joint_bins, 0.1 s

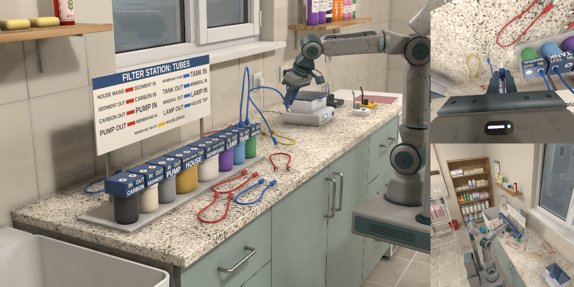R joints -1 -5 35 99 -15 68 44, 434 217 1111, 43 -6 -90, 7 100 -3, 13. Torso joints 369. Base. Camera -689 1969 1523, 62 -74 -26, -77 -64 -2

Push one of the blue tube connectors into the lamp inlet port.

127 129 145 135 94 120 166 1 128 128 128 128
